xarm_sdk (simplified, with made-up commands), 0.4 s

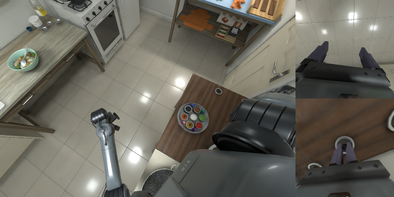R -197 -700 25, 0 0 -100, -10 -100 0, 15. L 462 33 149, 0 0 -100, 0 100 0, 94. Base. Camera 199 -40 940, 25 -26 -93, -72 -69 0
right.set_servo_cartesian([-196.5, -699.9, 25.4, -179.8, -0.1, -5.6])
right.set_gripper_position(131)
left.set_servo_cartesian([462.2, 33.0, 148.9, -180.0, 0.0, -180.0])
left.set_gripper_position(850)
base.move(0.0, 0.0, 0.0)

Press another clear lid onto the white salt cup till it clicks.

right.set_servo_cartesian([-190.9, -694.1, 66.5, -179.8, -0.2, -5.6])
right.set_gripper_position(76)
base.move(0.0, -0.1, 0.0)
